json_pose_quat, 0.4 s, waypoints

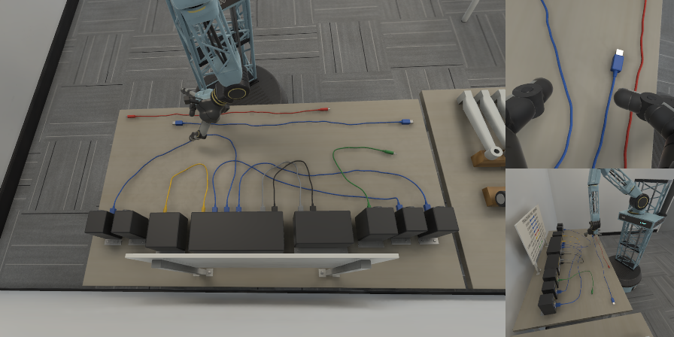R 366 -335 72, -32 -59 -74, -91 40 8, 68, tips 0 -55 176, 30 125 157, 0 36 164, -30 124 158. Base. Camera 992 -383 976, -36 14 -92, 53 85 -7
{"arm": {"position": [0.366, -0.335, 0.072], "rotation": [0.321, 0.524, -0.771, 0.165], "gripper": 0.068, "thumb": [0.000, -0.055, 0.176], "index": [0.030, 0.125, 0.157], "middle": [0.000, 0.036, 0.164], "ring": [-0.030, 0.124, 0.158]}, "base": [0.000, 0.000, 0.000]}

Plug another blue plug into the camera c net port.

{"arm": {"position": [0.314, -0.342, 0.055], "rotation": [0.338, 0.440, -0.822, 0.127], "gripper": 0.038, "thumb": [0.000, -0.038, 0.160], "index": [0.030, 0.125, 0.156], "middle": [0.000, 0.023, 0.160], "ring": [-0.030, 0.125, 0.157]}}
